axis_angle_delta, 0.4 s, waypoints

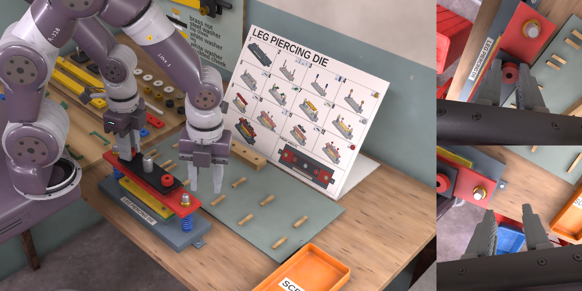R 289 -397 172, -1 0 -100, 58 -81 0, 36. L 278 -157 130, 0 -1 -100, 95 32 0, 23. Base. Camera -305 -1026 934, 56 56 -61, 70 -71 0

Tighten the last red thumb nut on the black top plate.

right position: 0.0 0.0 0.0
left position: 0.0 0.0 -0.1; rotation: 0.00 0.00 -1.00 49.9; gripper: 0.0
base: 0.0 0.0 0.0
